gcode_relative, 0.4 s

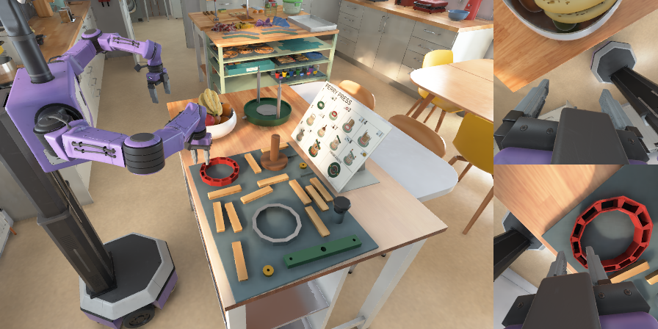R 475 -209 970, 0 0 -100, 84 -55 0, 38. L 441 215 1081, 0 0 -100, -74 -67 0, 94. Base. Camera 242 -1081 1674, 35 69 -64, 89 -46 -1

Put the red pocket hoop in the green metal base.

T1 G91 G1 X0.6 Y-0.1 Z-31.5
